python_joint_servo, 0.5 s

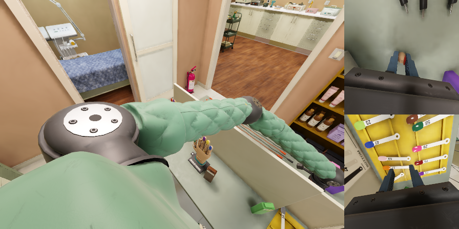R joints 56 65 -91 127 -122 74 -21, 517 -296 953, 0 0 -100, -100 3 0, 38. L joints 72 -1 -112 60 84 -62 133, 809 -184 836, 0 1 -100, 93 -37 0, 18. Torso joints 917. Base. Head 53 46. Camera 114 57 1676, 41 56 -72, 80 -60 -1
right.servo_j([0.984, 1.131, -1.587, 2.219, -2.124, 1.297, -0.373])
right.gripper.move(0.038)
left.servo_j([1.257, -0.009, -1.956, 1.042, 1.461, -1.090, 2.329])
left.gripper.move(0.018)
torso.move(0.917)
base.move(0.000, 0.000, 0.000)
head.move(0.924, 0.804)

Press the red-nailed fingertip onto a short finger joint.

right.servo_j([0.984, 1.132, -1.587, 2.220, -2.124, 1.298, -0.372])
left.servo_j([1.359, 0.054, -1.928, 1.205, 1.483, -1.145, 2.193])
left.gripper.move(0.000)
head.move(0.923, 0.802)
